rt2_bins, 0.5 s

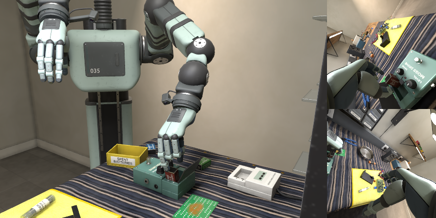R 555 -69 265, 0 0 -100, 100 0 0, 81, tips 13 -10 103, 18 89 104, 3 90 105, -11 90 102. L 631 162 77, 10 8 -99, -71 70 -2, 25, tips 13 -14 105, 13 -65 106, 5 -37 62, -8 -34 55. Camera 1171 50 348, -95 16 -26, 17 99 0

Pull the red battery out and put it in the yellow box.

0 128 128 128 128 128 128 0 128 128 128 128 128 128 128 128 128 128 128 128 132 122 116 160 160 125 195 128 125 128 128 132 128 128 128 128 128 128 129
